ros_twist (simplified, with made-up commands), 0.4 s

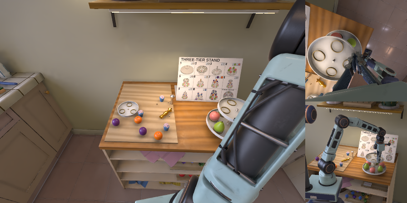R 296 -398 175, 2 1 -100, -91 -41 -2, 2. Base. Camera 3 122 620, 73 -11 -67, -15 -99 0

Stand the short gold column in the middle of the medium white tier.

twist: {linear: {x: 0.000, y: 0.000, z: 0.005}, angular: {x: 0.00, y: -0.01, z: 0.00}}
gripper: {position: 0.020}
cmd_vel: {linear: {x: 0.000, y: 0.000}, angular: {z: 0.000}}
